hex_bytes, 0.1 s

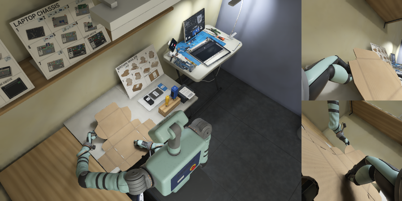R -101 1585 749, -58 77 25, -71 -63 31, 0, tips 10 41 102, 18 39 104, 2 44 107. L -366 1505 804, 66 43 62, 55 29 -78, 0, tips 9 -42 102, 16 -38 104, 3 -44 106. Base. Camera 1597, 1 81 59, 100 -1 0

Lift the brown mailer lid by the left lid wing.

800800800800800800FFF8008008008008008008008008008B78627C97D17F7924FFF80B7BE7C67FA8367DA80081C7F0800800800
